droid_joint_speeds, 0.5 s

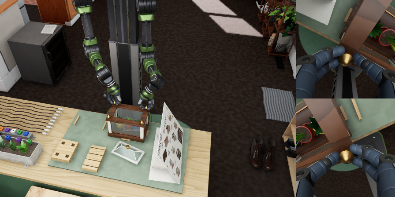R joints -34 10 94 23 -70 144, 473 95 1028, 0 0 -100, -35 -94 0, 16, tips 0 -17 144, 12 15 146, -12 16 146. L joints 24 2 103 41 -102 99, 472 318 1029, 0 0 -100, 40 -92 0, 15, tips 0 19 144, 12 -10 146, -12 -16 146. Torso joints 825. Base. Camera 1686 591 2301, -71 -15 -69, -22 97 1

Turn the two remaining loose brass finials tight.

[0.08, 0.11, -0.15, 0.38, -0.37, -0.77, 0.83, 0.000, -0.036, 0.013, 0.000, 0.032, 0.011, 0.000, 0.035, 0.013, -0.03, -0.14, 0.15, -0.16, 0.49, 0.61, 0.83, 0.000, 0.035, 0.010, 0.000, -0.024, 0.008, 0.000, -0.034, 0.011, 0.000, 0.000, 0.000, 0.000]
